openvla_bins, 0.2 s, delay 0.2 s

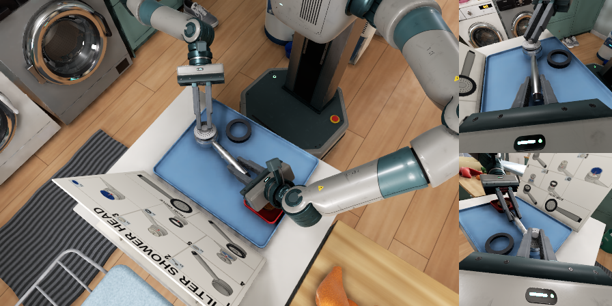R -71 -79 857, 6 100 0, -100 6 1, 18. L 20 35 847, -51 -30 80, 75 -61 25, 26. Base. Camera 806, -4 -43 -90

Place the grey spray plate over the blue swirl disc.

128 130 129 139 128 128 1 128 128 128 128 128 128 0 128 128 128
